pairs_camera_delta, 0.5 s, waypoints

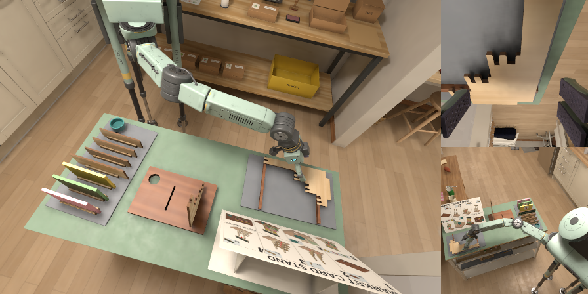R 314 75 794, 51 55 66, 20 -82 53, 92. Base. Camera 762, 10 -51 -85

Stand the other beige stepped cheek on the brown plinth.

position x=-1 y=+23 z=+39 rotation rx=+0.6 ry=+0.7 rz=+0.0 | base forward=+0 left=+0 turn_left=+0.0
